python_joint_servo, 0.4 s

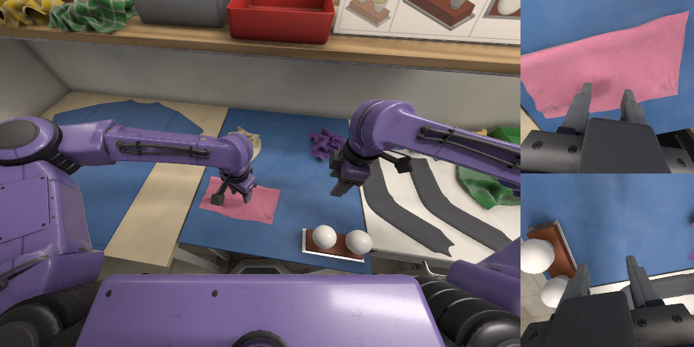R joints 116 68 79 135 -37 -114 25, 355 -210 148, 0 0 -100, 98 -19 0, 50. L joints 103 35 76 124 -56 -94 78, 365 61 58, 0 0 -100, -60 -80 0, 41. Torso joints 623. Base. Head 0 57. Camera 120 0 565, 54 0 -84, 0 -100 0
right.servo_j([2.022, 1.184, 1.384, 2.352, -0.639, -1.983, 0.434])
right.gripper.move(0.050)
left.servo_j([1.803, 0.609, 1.324, 2.160, -0.980, -1.637, 1.360])
left.gripper.move(0.041)
torso.move(0.623)
base.move(0.000, 0.000, 0.000)
head.move(0.000, 1.001)

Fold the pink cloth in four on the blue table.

right.servo_j([2.019, 1.185, 1.383, 2.353, -0.644, -1.980, 0.432])
left.servo_j([1.840, 0.447, 1.300, 2.083, -0.962, -1.575, 1.689])
torso.move(0.624)
base.move(0.000, 0.000, 0.001)
head.move(0.002, 1.002)
